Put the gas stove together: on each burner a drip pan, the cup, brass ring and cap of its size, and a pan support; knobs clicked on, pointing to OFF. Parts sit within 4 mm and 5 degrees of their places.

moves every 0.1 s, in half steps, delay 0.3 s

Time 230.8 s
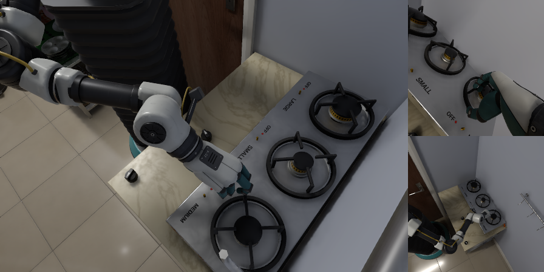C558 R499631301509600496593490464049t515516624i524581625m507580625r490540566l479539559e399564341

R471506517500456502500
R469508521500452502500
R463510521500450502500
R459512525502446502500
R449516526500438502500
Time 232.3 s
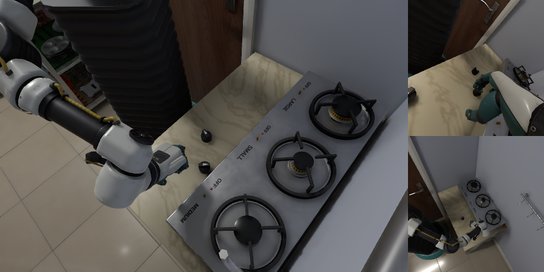C558 R459647316502600503538496593054t515512624i524582626m507581625r490540566l479539560e401563340

R403528524496440502500
R417522521498452502500
R444512514498468502500
R476502509
R496496504500496500500
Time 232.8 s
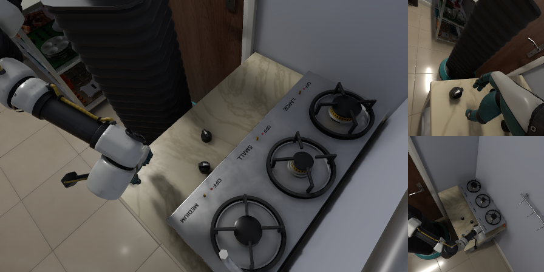C558 R433656322500600500481500598054t515512624i524582626m507581625r490540566l479539560e395558340

hold
hold
hold
hold
R498494498
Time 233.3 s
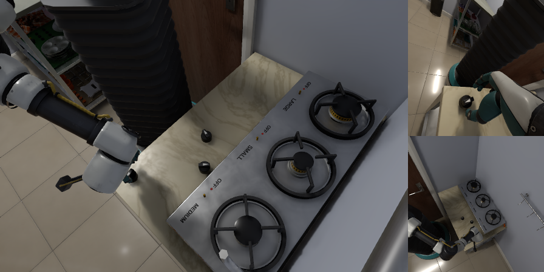C558 R428657323500600500471500596054t515512624i524582626m507581625r490540566l479539560e394556339

R498494494498500500500
R498494494
hold
hold
R500496504
hold
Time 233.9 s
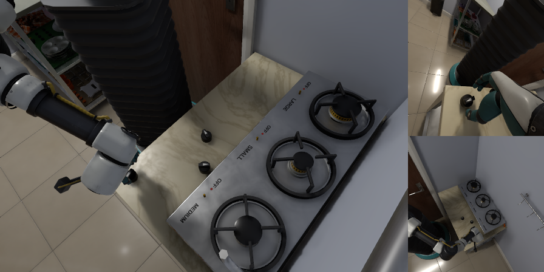C558 R428657322500600500471500596054t515512624i524582626m507581625r490540566l479539560e394556339

hold
hold
R502494504
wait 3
R498518502t500506500i500495500m500495501
R498540502
R500544504i500495500m500495500
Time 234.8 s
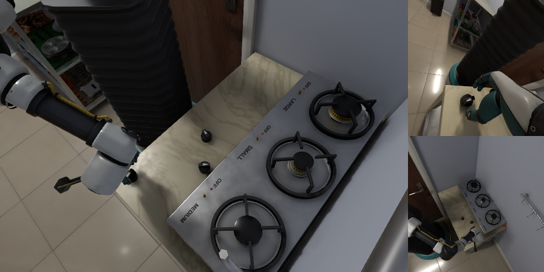C558 R428657322500600500471500596054t515512624i524581626m507581625r490540566l479539560e394556339

R502530504m500498500
R502514504t500509499i500494499m500495499r500500498l500500498
Rt500503499i500497499m500497499r500500499l500500499
Rt500512498i499493499m500493498r500501498l500501498
Rt500497500i500501500m500501500r500500501l501500501
